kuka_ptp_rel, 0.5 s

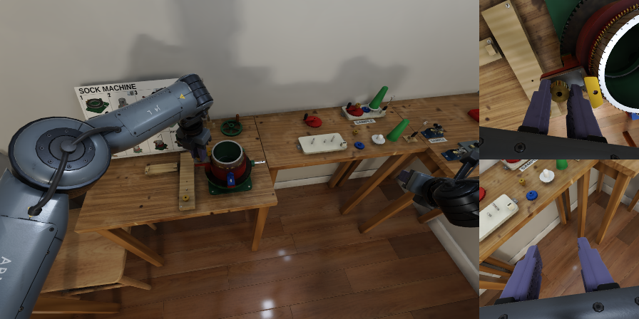R joints 103 72 -105 112 -60 -38 -38, 582 -443 228, 69 -28 -67, -37 -93 0, 45. L joints 104 7 -134 47 -67 39 -64, 661 198 151, -1 0 -100, -27 -96 0, 23. Torso joints 599. Base. Camera 234 8 715, 60 7 -80, 11 -99 0

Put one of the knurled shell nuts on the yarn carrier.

R: PTP_REL {A1 0.02, A2 0.03, A3 0.02, A4 0.03, A5 -0.06, A6 0.02, A7 0.01}
L: PTP_REL {A1 0.31, A2 0.49, A3 0.10, A4 1.02, A5 0.56, A6 -0.30, A7 -55.23}
L: GRIP(0.0)
